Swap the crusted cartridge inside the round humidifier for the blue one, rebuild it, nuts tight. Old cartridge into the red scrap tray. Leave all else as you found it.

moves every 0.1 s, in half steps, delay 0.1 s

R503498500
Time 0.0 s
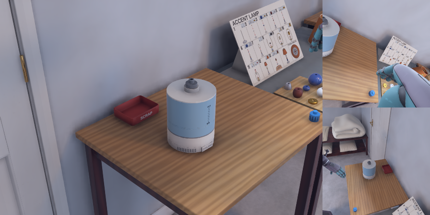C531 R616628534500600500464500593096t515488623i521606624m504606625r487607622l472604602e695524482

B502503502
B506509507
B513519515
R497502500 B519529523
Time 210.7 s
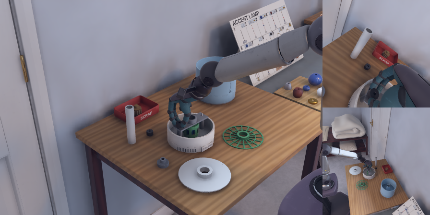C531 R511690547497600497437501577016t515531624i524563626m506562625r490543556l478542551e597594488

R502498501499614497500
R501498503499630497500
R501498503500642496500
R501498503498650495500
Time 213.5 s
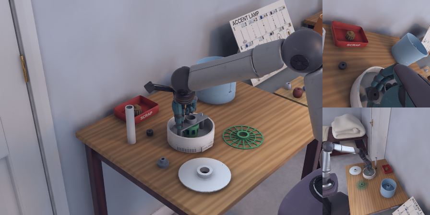C531 R511691548498600498498502600029t515524624i524568625m507569625r490540566l478539560e580599478

R505496498505384504500
R504494500505400504500
R504494501503414503500t500503500i500497500m500496500
R503494503502436505500t500504500i500495500m500495500
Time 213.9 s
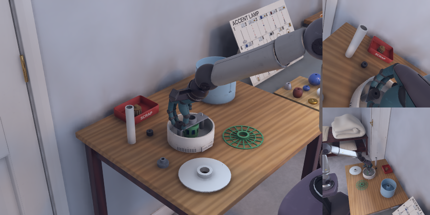C531 R511691547499600498434501576028t515525624i524568625m506568625r490540566l478539560e595594487

R503494503502460505500t500504500m500495500
R502496501501480503500t500504500i500495500m500495500
Ri500495500m500495500
Rt500499500i500499500m500499500
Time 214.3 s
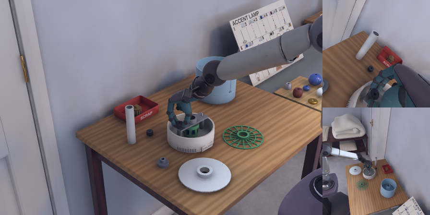C531 R511690547498600499422499563019t515528624i524563626m507563626r490540566l478539560e598594490

Rt501507498i499497499m500497498r500500499l500500499
Rt502515495i499494497m499493496r500500497l501500497
Rt502521493i498490496m499490495
R502498501499502502500t502523492i498488496m499488495r500500497l501501497
R502498501499508502500r500500497l501500498
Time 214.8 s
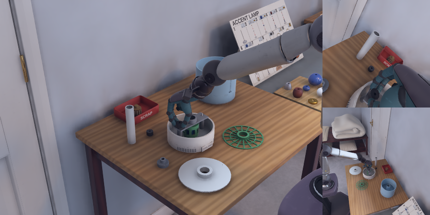C531 R511690547498600499422499562017t515531623i524562625m506562625r490540563l479539557e598594490

R502498501500518500500t503523492l500500498
R502498501498532499500r500500497l500500498
R502498501498542499500l500500498
R502498501498548499500r500501497l500501498
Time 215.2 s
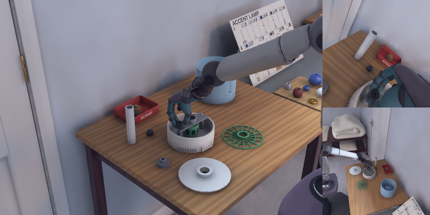C531 R511690547497600498429500570016t514531624i523561625m506562625r490540560l479540554e596594488

R504498501500550500500
R504498501501552498500t504522492r500501498l500501498
R504498501500552500500
R504498501500552500500t505523492m500488495r500501499l500501498
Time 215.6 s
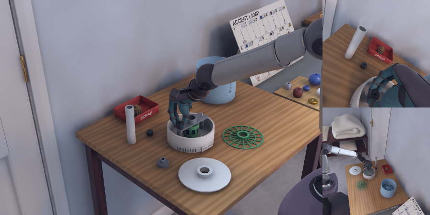C531 R511690547497600498450500587016t513531624i523561625m506563625r490541557l478541552e592594483

R504498501500548500500
R504498501500540500500
R504498501498530499500r500501499
R504498500498522499500
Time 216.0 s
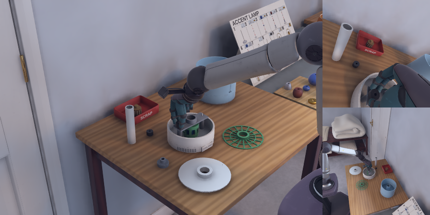C531 R510690547497600499473500596016t513531624i523560625m507563625r490542557l478542551e587596480

R504498500498518499500
R504498500500518500500
R504498500500518500500t507523492m499487494r499501500
R504498500498518499500
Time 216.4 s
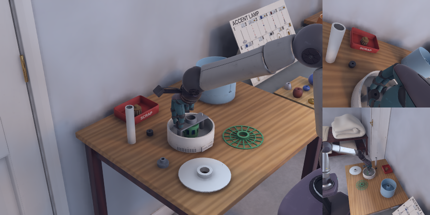C531 R510690547497600499483501598016t512531624i524560625m507563625r490542556l478542551e585596479

R504498500498518499500
R504498500498518499500
R506498500498518499500
R506498500498518499500t508523492
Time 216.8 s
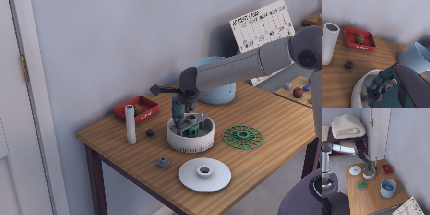C531 R510690547497600499491501600015t512531624i524560625m507563625r490543556l478542550e584597478

R506498500498518499500
R504498500498518499500
R504498500498518499500
R504498500500518500500
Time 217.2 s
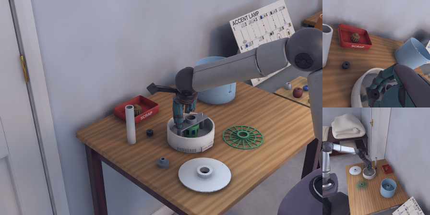C531 R510690547497600499501502600015t513531624i524560625m507563625r490543556l478542550e581598478

R504498500500516500500
R504498500498518499500t509523492m499486494
R503498499500498500500
hold
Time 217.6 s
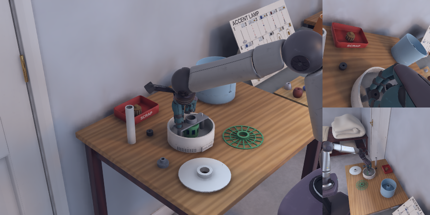C531 R510690547497600499509501600015t513531624i524560625m507563625r490543556l478542550e580599477

hold
hold
hold
Rt506515495i499494498m499490496
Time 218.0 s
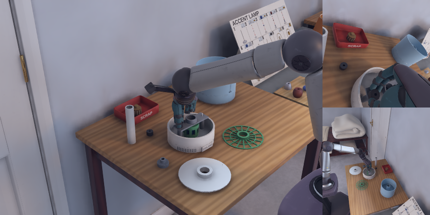C531 R510690547497600499506501600015t514531624i524560625m507563625r490543556l478542550e580599477

Rt501504499i500499499m500498499
Rt500498500i500502500m500501500
Rt500497500i500503500m500503500
hold
hold
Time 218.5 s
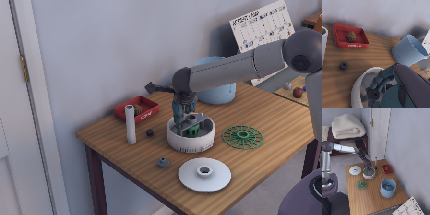C531 R510690547497600499506501600020t514529624i524563625m507566626r490543556l478542550e580599477

R502496501t500496500i500504500m500503500r500499502l500499501
R502484501i500505501r500500504l501498505
R501470503500498500500t501495501i500506501m500504500r500499504l500499504
R497456503500492500500l501498504
R488458510500482500500i500503500r501497504l501499504
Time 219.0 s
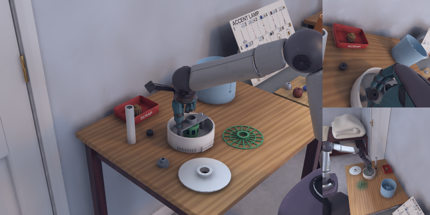C531 R510688548497600499506501600031t514524624i524569626m507570626r490542560l478540555e582598478

R465478523500466500500l501499504
R445508537501450498500r500499504l500501503
R426538549503436499500r500500502l500500502
R419556555503426499500r500500502
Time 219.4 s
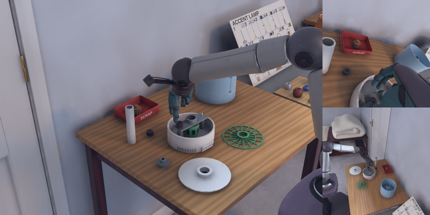C531 R505685551498600498487501599033t515522625i524571626m507571626r490540564l479539559e580599482

R419566555503422499500r500500501
R425568551502426501500
R436564544502434501500
R450554535501448503500
